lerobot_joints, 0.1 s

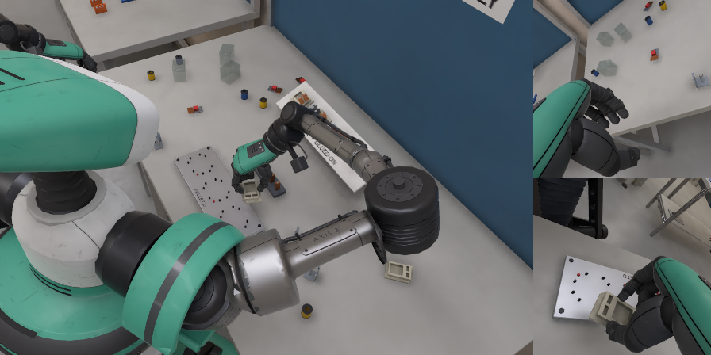R joints -62 135 60 108 140 -64 -86, 374 -90 90, 0 0 -100, -62 79 0, 17, tips 14 24 124, 15 68 125, 6 45 63, -10 43 56, -22 41 51. L joints 73 116 -60 126 105 -53 -4, 376 412 185, 1 0 -100, -97 26 -1, 39, tips 15 -20 124, 21 -74 125, 4 -74 125, -12 -75 122, -28 -77 109. Torso joints 256. Base. Camera -123 -401 846, 56 30 -77, 50 -87 2
{"right_j1.pos": -62.0, "right_j2.pos": 135.0, "right_j3.pos": 59.6, "right_j4.pos": 107.9, "right_j5.pos": 139.6, "right_j6.pos": -64.2, "right_j7.pos": -86.0, "right_grip.pos": 18, "right_thumb_x.pos": 14.5, "right_thumb_y.pos": 24.2, "right_thumb_z.pos": 124.0, "right_index_x.pos": 14.7, "right_index_y.pos": 67.8, "right_index_z.pos": 125.3, "right_middle_x.pos": 6.2, "right_middle_y.pos": 45.2, "right_middle_z.pos": 62.9, "right_ring_x.pos": -10.1, "right_ring_y.pos": 42.9, "right_ring_z.pos": 55.8, "right_little_x.pos": -21.8, "right_little_y.pos": 41.3, "right_little_z.pos": 51.2, "left_j1.pos": 72.5, "left_j2.pos": 116.1, "left_j3.pos": -60.4, "left_j4.pos": 125.6, "left_j5.pos": 104.9, "left_j6.pos": -53.1, "left_j7.pos": -3.5, "left_grip.pos": 41, "left_thumb_x.pos": 15.0, "left_thumb_y.pos": -19.7, "left_thumb_z.pos": 124.4, "left_index_x.pos": 21.0, "left_index_y.pos": -73.9, "left_index_z.pos": 125.4, "left_middle_x.pos": 4.1, "left_middle_y.pos": -74.2, "left_middle_z.pos": 125.3, "left_ring_x.pos": -12.4, "left_ring_y.pos": -75.1, "left_ring_z.pos": 121.7, "left_little_x.pos": -27.5, "left_little_y.pos": -76.9, "left_little_z.pos": 109.2, "t1.pos": 255.9, "forward.pos": 0.0, "left.pos": 0.0, "turn_left.pos": 0.0}

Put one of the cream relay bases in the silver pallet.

{"right_j1.pos": -64.5, "right_j2.pos": 138.8, "right_j3.pos": 60.9, "right_j4.pos": 109.7, "right_j5.pos": 138.7, "right_j6.pos": -68.1, "right_j7.pos": -94.0, "right_grip.pos": 2, "right_thumb_x.pos": 15.3, "right_thumb_y.pos": 38.3, "right_thumb_z.pos": 120.3, "right_index_x.pos": 16.6, "right_index_y.pos": 54.3, "right_index_z.pos": 122.2, "right_middle_x.pos": 6.2, "right_middle_y.pos": 44.5, "right_middle_z.pos": 62.8, "right_ring_x.pos": -10.2, "right_ring_y.pos": 43.2, "right_ring_z.pos": 55.6, "right_little_x.pos": -21.2, "right_little_y.pos": 40.6, "right_little_z.pos": 51.4, "left_j1.pos": 72.6, "left_j2.pos": 116.2, "left_j3.pos": -60.4, "left_j4.pos": 125.7, "left_j5.pos": 105.0, "left_j6.pos": -53.1, "left_j7.pos": -3.5, "left_grip.pos": 41, "left_thumb_x.pos": 15.2, "left_thumb_y.pos": -19.3, "left_thumb_z.pos": 124.5, "left_index_x.pos": 20.9, "left_index_y.pos": -73.8, "left_index_z.pos": 125.5, "left_middle_x.pos": 4.1, "left_middle_y.pos": -74.8, "left_middle_z.pos": 125.3, "left_ring_x.pos": -12.4, "left_ring_y.pos": -75.5, "left_ring_z.pos": 121.6, "left_little_x.pos": -27.3, "left_little_y.pos": -77.2, "left_little_z.pos": 109.1, "t1.pos": 255.9, "forward.pos": 0.0, "left.pos": 0.0, "turn_left.pos": 0.0}
